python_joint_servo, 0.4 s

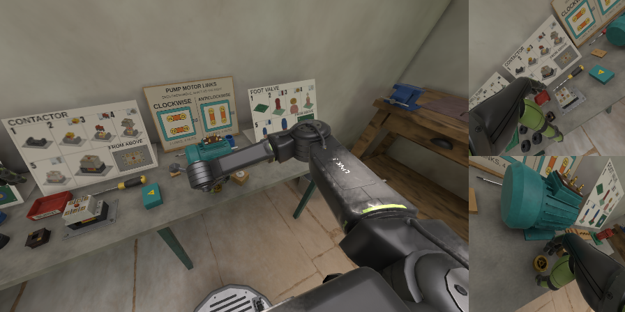R joints 86 20 -104 104 -130 97 -56, 483 -77 30, 3 -2 -100, 81 -58 3, 53, tips 15 13 124, 24 81 125, 6 81 126, -10 40 66, -21 39 60. L joints 3 101 18 121 89 -72 36, 407 372 260, 0 0 -100, -100 0 0, 96, tips 15 12 123, 21 -106 124, 4 -106 125, -13 -107 122, -28 -104 102. Torso joints 364. Base. Head -18 43. Camera 101 -24 538, 70 -23 -68, -31 -95 0
right.servo_j([1.505, 0.344, -1.820, 1.824, -2.274, 1.699, -0.983])
right.gripper.move(0.053)
right.move_thumb(0.015, 0.013, 0.124)
right.move_index(0.024, 0.081, 0.125)
right.move_middle(0.006, 0.081, 0.126)
right.move_ring(-0.010, 0.040, 0.066)
right.move_little(-0.021, 0.039, 0.060)
left.servo_j([0.059, 1.755, 0.313, 2.107, 1.560, -1.251, 0.622])
left.gripper.move(0.096)
left.move_thumb(0.015, 0.012, 0.123)
left.move_index(0.021, -0.106, 0.124)
left.move_middle(0.004, -0.106, 0.125)
left.move_ring(-0.013, -0.107, 0.122)
left.move_little(-0.028, -0.104, 0.102)
torso.move(0.364)
base.move(0.000, 0.000, 0.000)
head.move(-0.318, 0.744)

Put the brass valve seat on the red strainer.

right.servo_j([1.489, 0.341, -1.833, 1.811, -2.290, 1.684, -0.979])
right.move_index(0.023, 0.081, 0.125)
right.move_middle(0.006, 0.080, 0.125)
right.move_ring(-0.010, 0.040, 0.067)
head.move(-0.316, 0.744)
